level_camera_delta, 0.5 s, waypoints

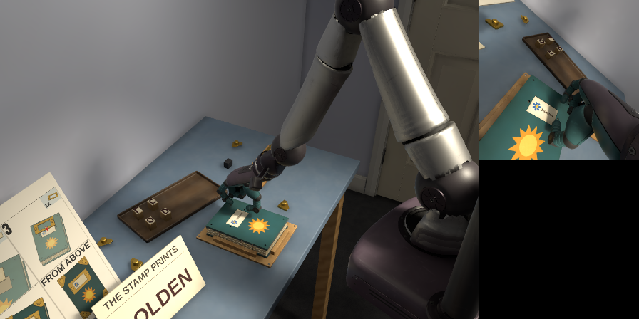R -2 839 958, 0 100 0, -88 0 48, 21, tips 16 22 107, 17 72 108, 6 44 66, -10 42 58, -22 40 53. Base. Camera 887, 0 58 81, 100 0 0

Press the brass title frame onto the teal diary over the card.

R518486522500500500499t499499500i499499500m500500507r500499507l501499505 B500500500
